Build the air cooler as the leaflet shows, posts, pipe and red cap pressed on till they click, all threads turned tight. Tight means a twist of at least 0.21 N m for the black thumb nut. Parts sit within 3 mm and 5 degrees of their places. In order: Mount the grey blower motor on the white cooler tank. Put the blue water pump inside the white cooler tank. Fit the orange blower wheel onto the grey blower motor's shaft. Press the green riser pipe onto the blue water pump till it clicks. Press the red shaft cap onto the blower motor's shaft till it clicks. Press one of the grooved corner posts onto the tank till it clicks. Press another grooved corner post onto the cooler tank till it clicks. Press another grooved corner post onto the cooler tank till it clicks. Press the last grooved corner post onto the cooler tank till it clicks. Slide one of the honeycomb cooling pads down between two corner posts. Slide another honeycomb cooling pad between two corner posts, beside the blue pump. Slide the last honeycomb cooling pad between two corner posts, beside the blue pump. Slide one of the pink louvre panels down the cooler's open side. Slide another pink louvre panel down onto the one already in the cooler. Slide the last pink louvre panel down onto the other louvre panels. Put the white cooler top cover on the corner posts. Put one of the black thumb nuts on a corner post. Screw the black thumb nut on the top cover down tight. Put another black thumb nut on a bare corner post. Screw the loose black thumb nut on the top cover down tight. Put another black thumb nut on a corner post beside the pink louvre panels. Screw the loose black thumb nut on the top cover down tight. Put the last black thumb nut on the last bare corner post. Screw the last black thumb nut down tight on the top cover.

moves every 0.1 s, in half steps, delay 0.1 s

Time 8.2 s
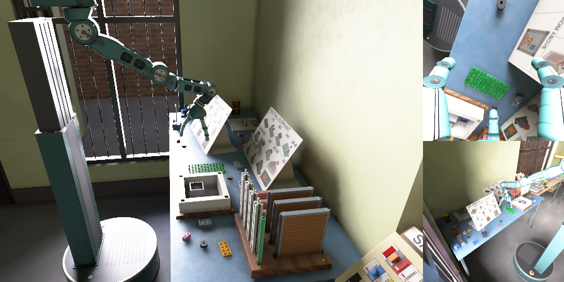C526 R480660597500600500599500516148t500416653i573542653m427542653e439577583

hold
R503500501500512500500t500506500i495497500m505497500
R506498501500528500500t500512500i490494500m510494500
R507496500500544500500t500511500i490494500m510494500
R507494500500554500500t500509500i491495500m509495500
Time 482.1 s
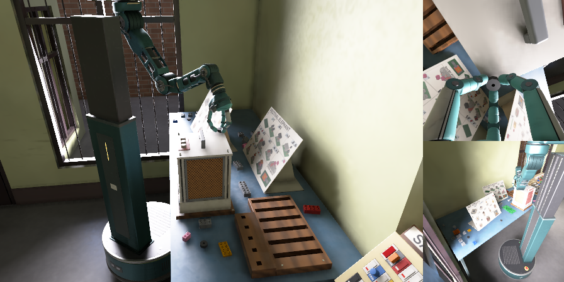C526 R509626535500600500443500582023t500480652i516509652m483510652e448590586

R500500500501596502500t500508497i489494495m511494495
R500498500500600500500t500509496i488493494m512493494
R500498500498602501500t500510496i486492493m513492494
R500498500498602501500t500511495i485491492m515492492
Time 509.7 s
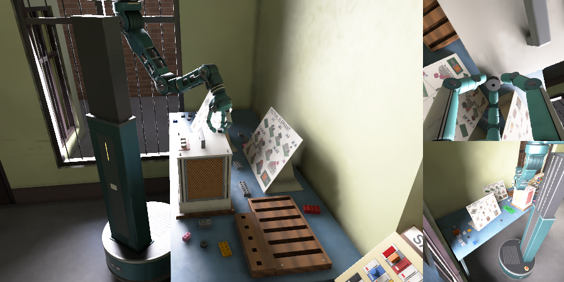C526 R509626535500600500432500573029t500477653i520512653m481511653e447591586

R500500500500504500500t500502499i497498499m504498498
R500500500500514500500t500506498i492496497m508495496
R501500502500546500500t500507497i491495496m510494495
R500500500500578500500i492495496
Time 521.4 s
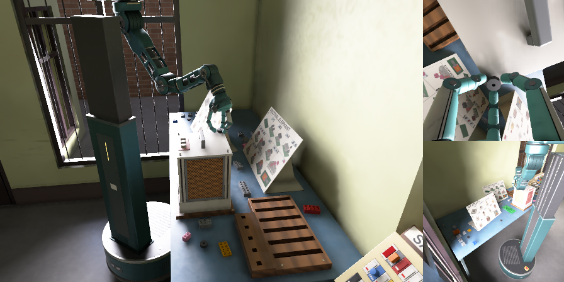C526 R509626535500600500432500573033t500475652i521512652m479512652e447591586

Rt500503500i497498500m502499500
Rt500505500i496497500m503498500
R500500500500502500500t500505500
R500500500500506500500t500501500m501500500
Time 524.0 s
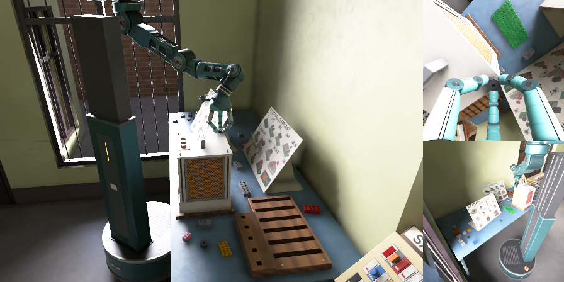C526 R509627535500600500588500547022t500481652i516509651m483510651e469562578

Rt500509496i489493494m510494494
R500496500500498500500t500503499i496497498m504497498
R500496500500496500500t500499500i501500500m499500500
R500498500500488500500t500499500
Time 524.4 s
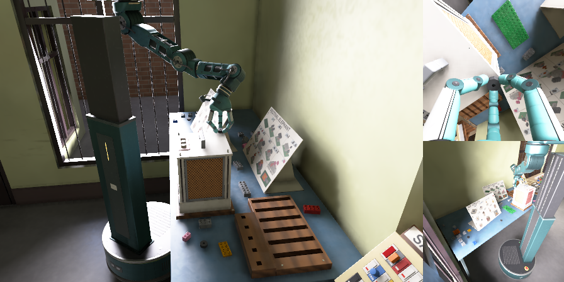C526 R509626535500600500587500548024t500480652i517510652m483510651e469562578

R500498500500458500500t500498500i501501500m498501500
R500500500500424500500t500498500m498501500
R498502501500406500500i501500499
R497502502500402500500
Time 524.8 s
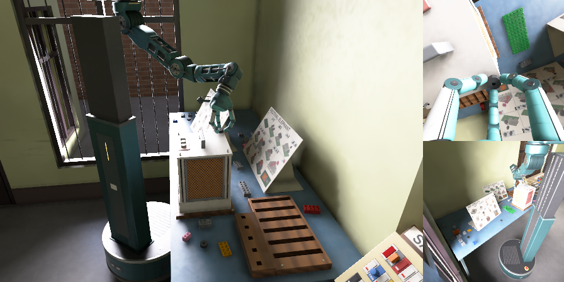C526 R510626535500600501557499582028t500477652i519511652m481511651e463574583

R496500501500400500500
R497500499500400500500
R499500498499400498500t500499500i501501501m499501501
R500500500499400498500i502501501m498501501
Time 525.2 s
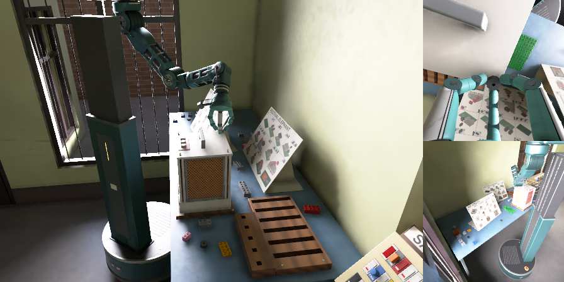C526 R509626535500600501490499599029t500477652i520511651m480511651e454586587

R498500501500400500500t500499500
R498500501500404500500t500499500
R499500498500436500500
R499500498499472498500
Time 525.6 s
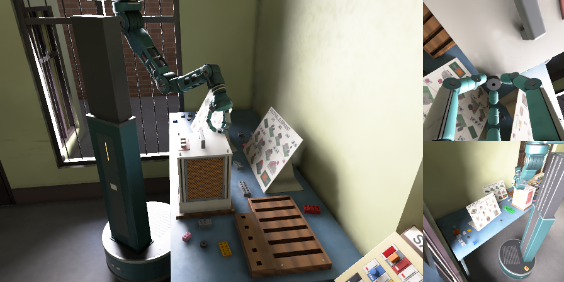C526 R509626535500600500434500575032t500475652i521512652m479512652e448590586

Ri501501500
R498500501500500500500
Rt500501500i499499500m501499500
R500500500t500507500i493496500m504498500
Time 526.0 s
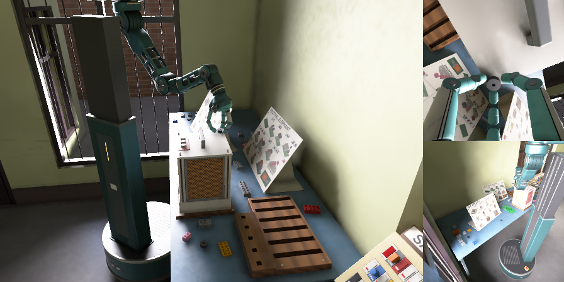C526 R509626535500600500431500573033t500475652i522512652m479512652e447590586

Rt500509500i492495500
R500500500500502500500t500504500i496498500m504498500
Rt500504498i494496497m507496497
R500500500500504500500t500519489i475485483m526485484
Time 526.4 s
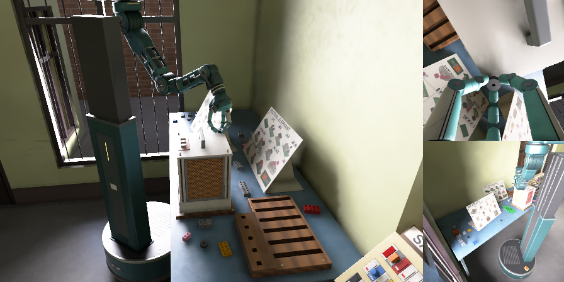C526 R509626535500600500432500573024t500481653i517510653m482511653e447590586

R500500500500508500500t500533478i461477465m539477466
R500500500500528500500t500531480i463478468m537478469
R500498500500548500500t500526484i467481474m532481475
R498498501500560500500
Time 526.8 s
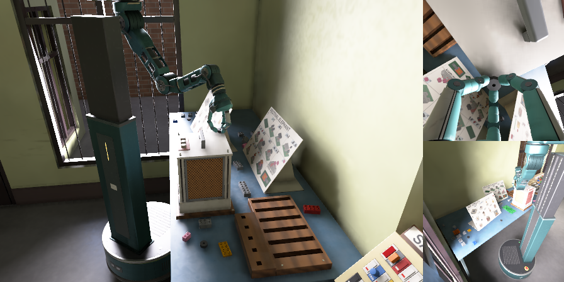C526 R509626535500600500447500585020t500483651i516509652m484509651e449590586

R498498501500564500500
R498498501500564500500
R498498501500562500500t500527483i465480471m534481473
R498498501500562500500t500531480i461478466m537479468
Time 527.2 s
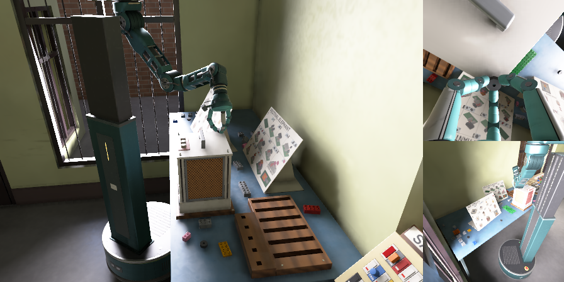C526 R509626535500600500489500599020t500483651i516509652m484509651e453587587

R498498501500564500500t500534476i458476460m540477462
R499498503500564500500t500535475i457475457m542476460
R499496503500564500500t500534475
R499496503500562500500
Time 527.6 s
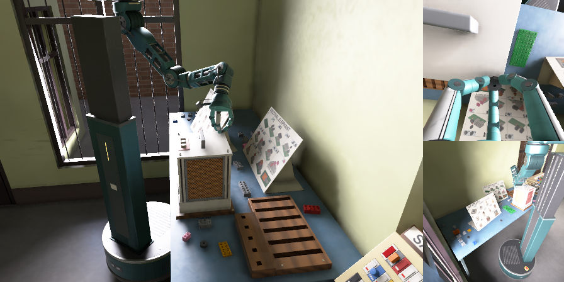C526 R509627535500600500533500594019t500484651i516510651m484509651e459580585

R499496503500562500500
R499496503500564500500
R499496503500566500500
R501496502500566500500
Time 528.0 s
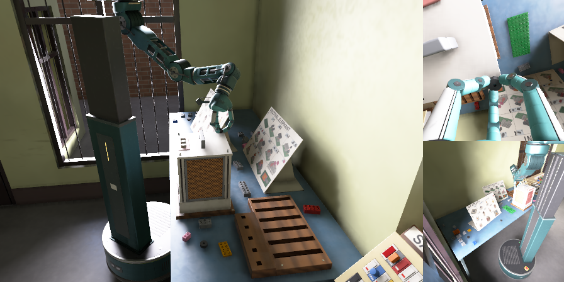C526 R509627535500600500570500571019t500484650i517510652m485509651e465571582

R502496503500562500500
R501496504500542500500t500533476m541478461
hold
R502496503
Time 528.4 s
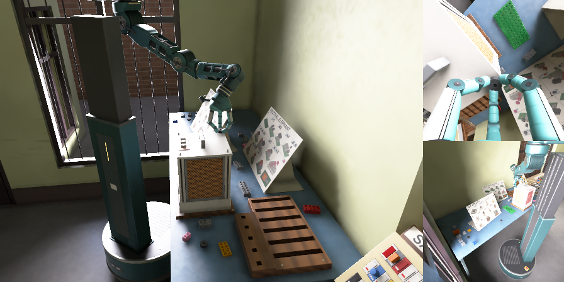C526 R509627535499600500588501548019t500485650i517510652m485509651e469562578

Rm541478461
Rm541478461
Rt500527482i462478468m535481471
Rt500511495i483490491m516492492
Rt500499500i500500501m500500501
R502498503t500499500m499500500
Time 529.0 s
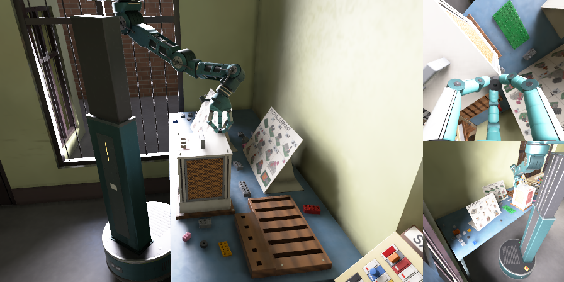C526 R509626535499600500588501548020t500484651i518510652m485509651e469562578

Rt500499499i500500499m499501499
Rt500499499i501500499m499501499
Rt500499499i502501499m498501499
hold
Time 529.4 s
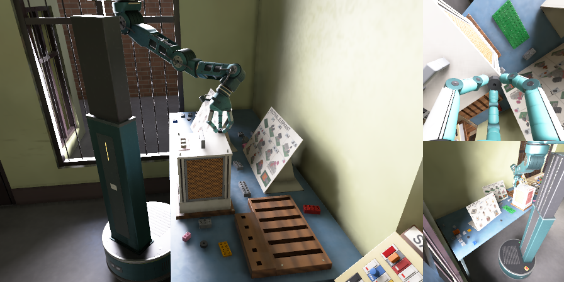C526 R509626535500600500588500547027t500480651i520512652m482511651e469561578

hold
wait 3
R500498500
R501492502
R501486502
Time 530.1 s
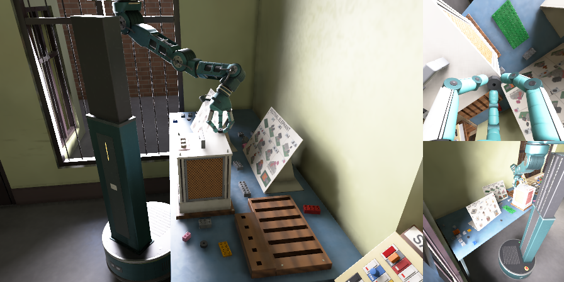C526 R509626535500600500588500547028t500479650i521512652m481511651e469562578

R498478501
R498474501
R498482501t500498501m499501501
Rt500497501i501500500m498501501
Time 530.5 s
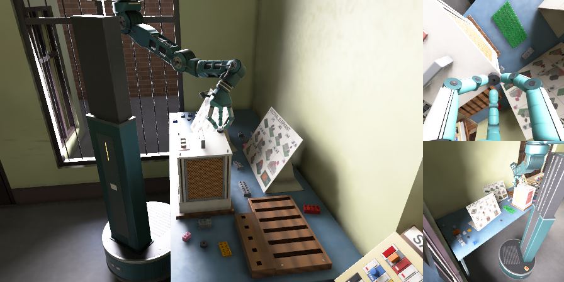C526 R509621535500600500588500547028t500479650i521512652m481511651e469563578

Rt500496502
R500500500m498501501
R501498497t500496501i502501500m497502501
R501494483500486500500
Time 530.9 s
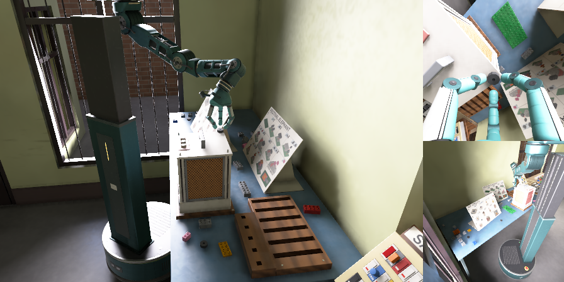C526 R509621535500600500588500547033t500475652i522513652m478512652e469562578

R500488464500468500500
R497482452500452500500
R493478449500446500500
R486480457500442500500
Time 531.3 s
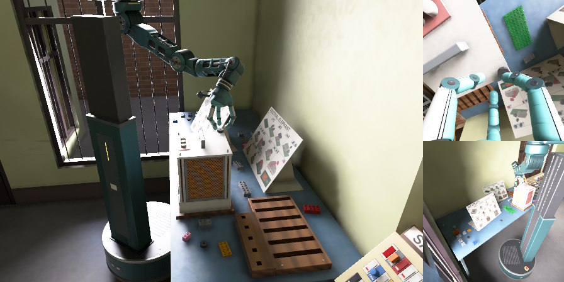C526 R509618527500600501570500571037t500473652i523513652m477513652e467563576

R480480465499442498500
R471480478499442498500
R465480490500442500500
R456480503500440500500
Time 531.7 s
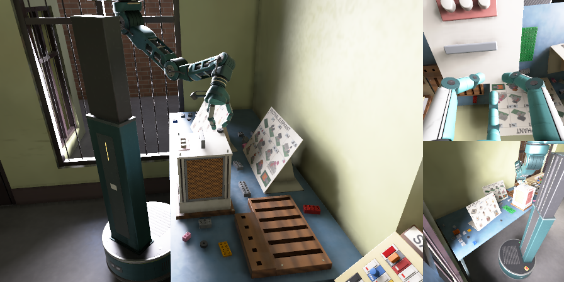C526 R503614521500600500536500593037t500473652i523513652m477513652e459574576

R449480514500440500500
R441478527500442500500
R437478539500442500500
R432478550500444500500
